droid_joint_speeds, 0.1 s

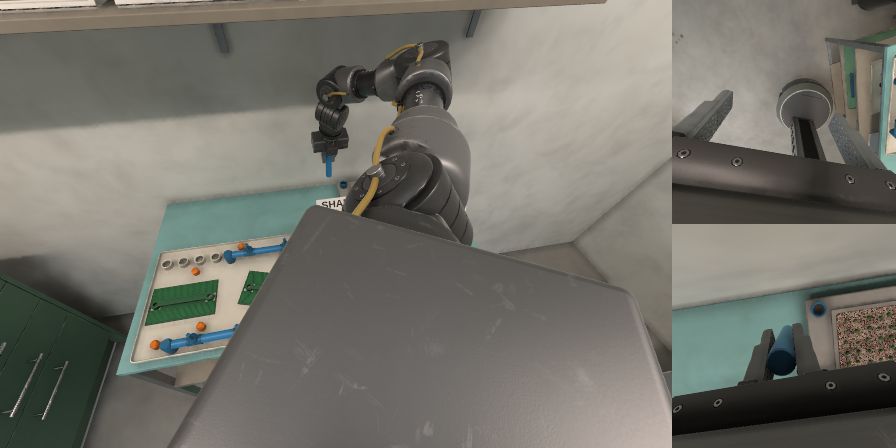R joints 53 89 -74 77 -56 -9 134, 362 -778 182, 18 -25 -95, -83 -56 0, 21. L joints 125 38 -126 101 -73 24 148, 529 331 391, 0 0 -100, 0 -100 0, 110. Torso joints 928. Base. Head -70 51. Camera 76 -72 758, 22 -59 -78, -94 -34 0

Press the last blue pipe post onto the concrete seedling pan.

[-0.29, 0.01, -0.21, -0.51, 0.45, 0.38, -0.09, 1.00, 0.00, 0.00, 0.00, 0.00, 0.00, 0.00, 0.00, 0.00, 0.000, 0.000, 0.000, 0.00, 0.00, 0.00]
